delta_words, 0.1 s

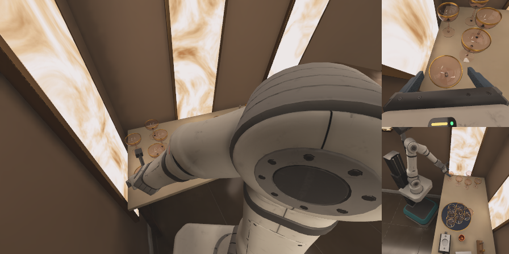R -204 529 315, -38 76 53, 81 0 59, 110. Base. Head 3 40. Camera 662, 0 64 77, 100 0 0

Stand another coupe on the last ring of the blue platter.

R left 9 down 17 away 12 tipaway 0
